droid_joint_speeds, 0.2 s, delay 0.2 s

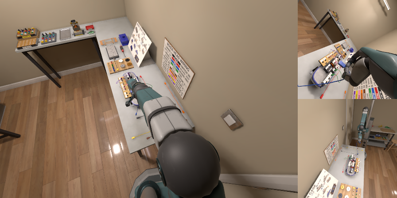R joints -100 41 88 0 -15, -72 692 328, 11 26 -96, -38 90 20, 0, tips 17 39 107, 19 51 109, 7 45 63. Torso joints 813. Base. Head 82 58. Camera -49 241 931, 7 52 -85, 99 -14 0

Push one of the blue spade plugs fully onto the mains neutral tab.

[0.00, 0.00, 0.00, 0.00, 0.00, 1.00, 0.000, 0.000, 0.000, 0.000, 0.000, 0.000, 0.000, 0.000, 0.000, 0.000, -0.232, 0.009, -0.44, 0.00, 0.00]
